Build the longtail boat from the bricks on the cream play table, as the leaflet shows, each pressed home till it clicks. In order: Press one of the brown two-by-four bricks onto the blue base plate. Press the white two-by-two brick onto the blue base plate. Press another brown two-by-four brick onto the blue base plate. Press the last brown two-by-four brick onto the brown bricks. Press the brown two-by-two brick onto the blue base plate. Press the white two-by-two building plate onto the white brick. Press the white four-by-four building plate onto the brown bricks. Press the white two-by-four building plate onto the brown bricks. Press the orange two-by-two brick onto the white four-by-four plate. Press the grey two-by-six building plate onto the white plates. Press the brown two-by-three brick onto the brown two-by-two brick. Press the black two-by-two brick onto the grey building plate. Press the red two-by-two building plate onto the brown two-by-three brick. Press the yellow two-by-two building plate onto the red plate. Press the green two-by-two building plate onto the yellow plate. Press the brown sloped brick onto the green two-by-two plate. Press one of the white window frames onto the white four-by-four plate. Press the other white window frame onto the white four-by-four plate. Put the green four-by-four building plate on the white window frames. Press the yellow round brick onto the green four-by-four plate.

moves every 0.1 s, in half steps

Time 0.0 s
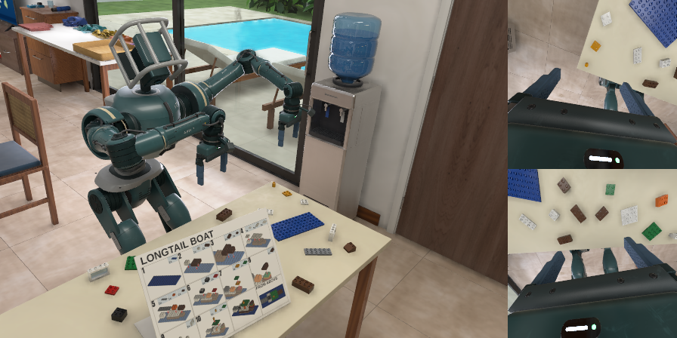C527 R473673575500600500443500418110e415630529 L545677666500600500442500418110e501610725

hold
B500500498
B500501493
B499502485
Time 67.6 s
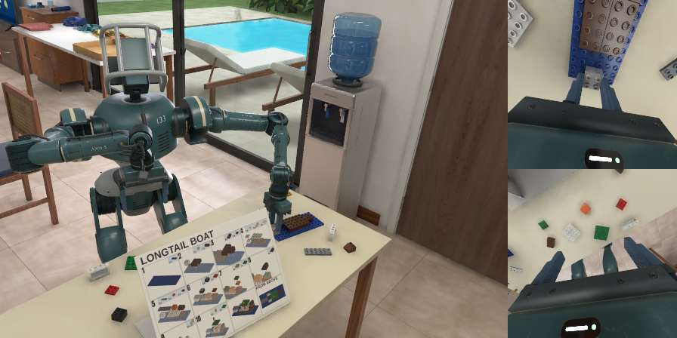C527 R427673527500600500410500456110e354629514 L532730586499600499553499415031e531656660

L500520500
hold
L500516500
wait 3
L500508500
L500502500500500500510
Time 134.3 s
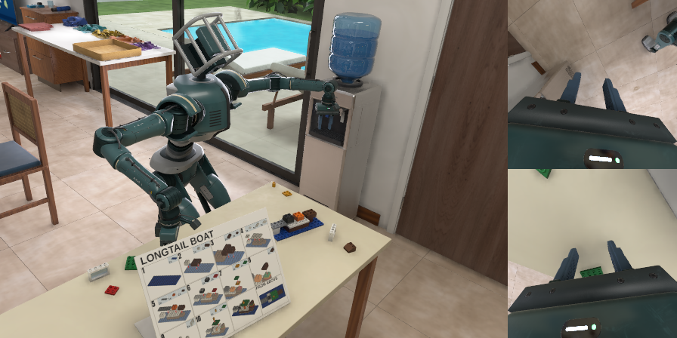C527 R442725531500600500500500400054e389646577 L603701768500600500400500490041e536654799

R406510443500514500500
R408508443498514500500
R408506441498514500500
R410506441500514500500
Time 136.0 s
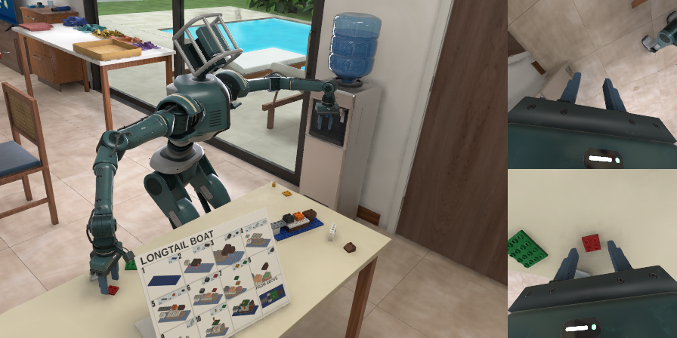C527 R403734506500600500478500402054e393648573 L603701768500600500400500490041e536654799

R504528498
R500518500498502500500
hold
R500500500500500500500
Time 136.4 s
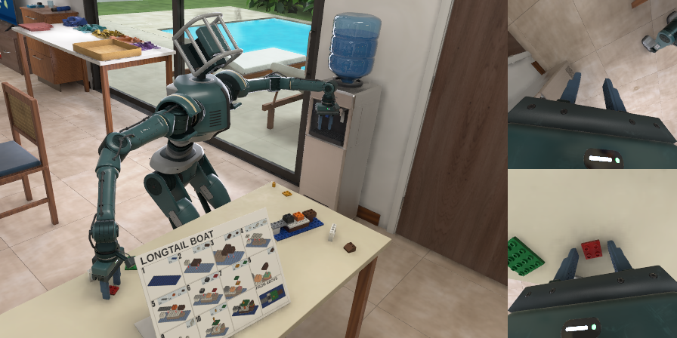C527 R404737505500600500477500403054e395649572 L603701768500600500400500490041e536654799

R500500500500500500460
R500500500500500500460
R500500500500500500460
R500500500500500500468
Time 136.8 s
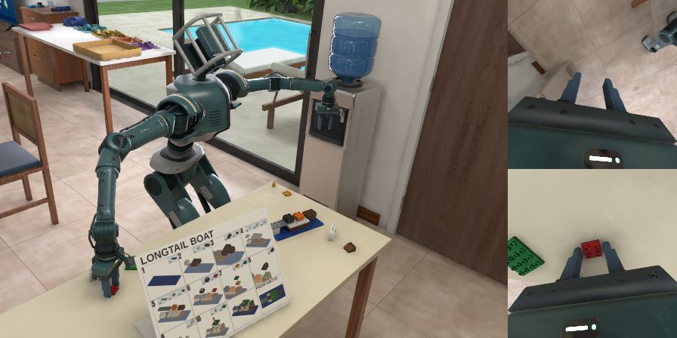C527 R403737505500600500477500403035e395649572 L603701768500600500400500490041e536654799

hold
hold
hold
hold
R500476500
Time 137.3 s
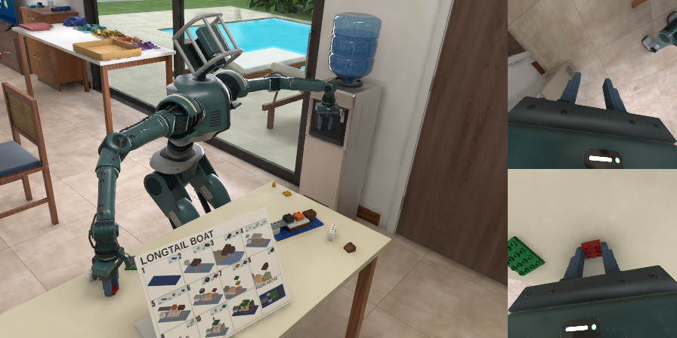C527 R404737506500600500477500403031e395649572 L603701768500600500400500490041e536654799

R502452502e475496517
R508436508502498500500e467496521
R520436513
R545458529500494500500
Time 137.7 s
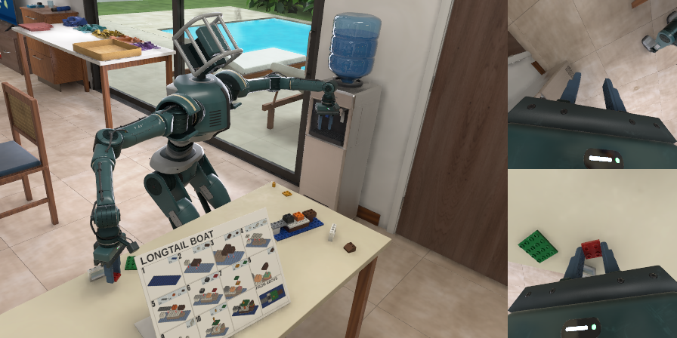C527 R407724507500600500478500402031e389648576 L603701768500600500400500490041e536654799

R572480546500490500500
R588494557500488500500
R594496561502488500500
R596498561502486498500
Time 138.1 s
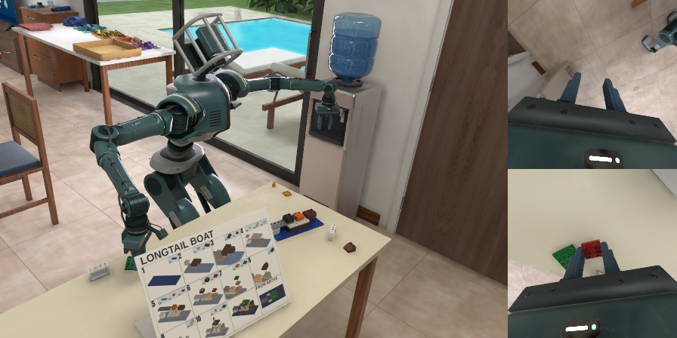C527 R425722519499600499487499401031e385646579 L603701768500600500400500490041e536654799

R596498561502486498500
R596498561502488500500
R598496561502488500500
R594496561500486500500
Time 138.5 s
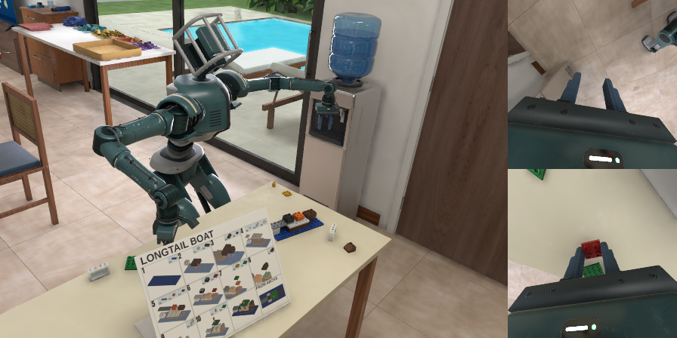C527 R446721532500600500497500400031e388645577 L603701768500600500400500490041e536654799

R594496563500486498500
R594496561502488500500
R594498559502488500500
R594498559500486500500
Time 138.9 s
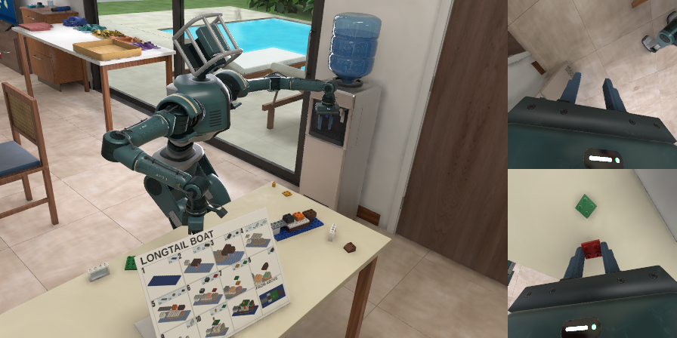C527 R466721545500600500507500400031e397647571 L603701768500600500400500490041e536654799

R596496563500486500500
R594496561500488500500
R594496561502488498500
R594496561502486498500
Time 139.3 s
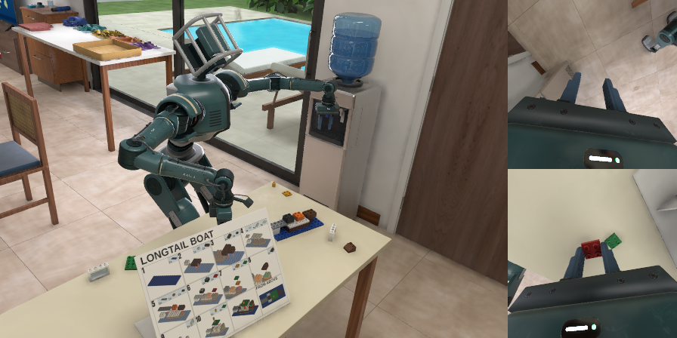C527 R486720559500600500516500401031e411650565 L603701768500600500400500490041e536654799

R594496561500486500500e587508479
R596496561500488500500e595500483
R596496559500488500500e598506491
R594496559500486498500e596508497
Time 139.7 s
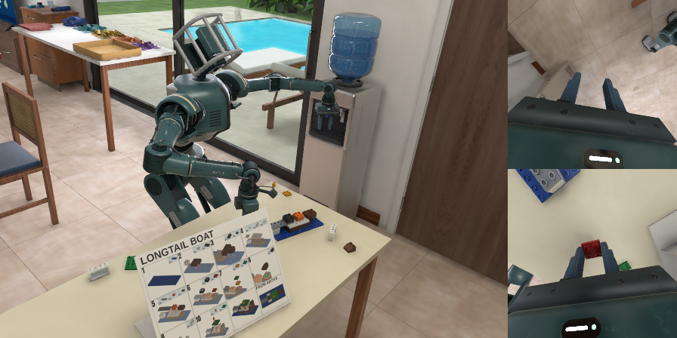C527 R507719571500600500526500403031e431651562 L603701768500600500400500490041e536654799

R594496561500486498500
R594496561500488500500
R594496563500488500500
R594496561500488498500
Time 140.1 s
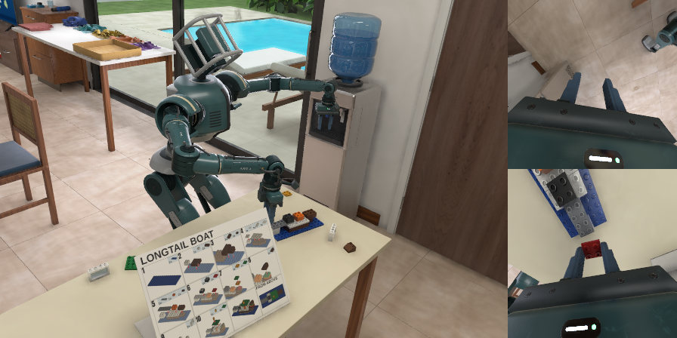C527 R527718585500600500535500406031e453653564 L603701768500600500400500490041e536654799

R594496561500486498500
R594498561500486500500
R594496563500486500500
R594496563500488498500e596498559
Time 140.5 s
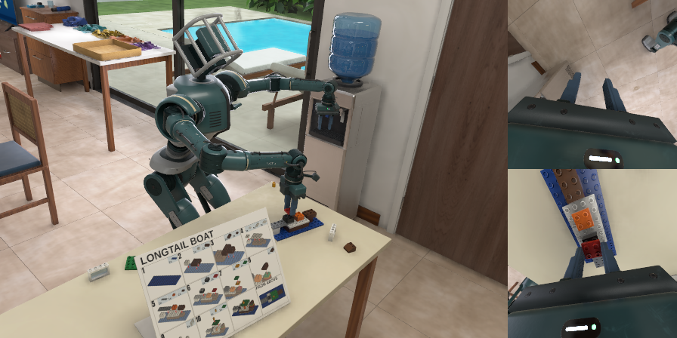C527 R547718598499600500544501410031e474655573 L603701768500600500400500490041e536654799

R592496559500488498500
R590496557500488498500
R582500551500488498500
R557510536498492498500
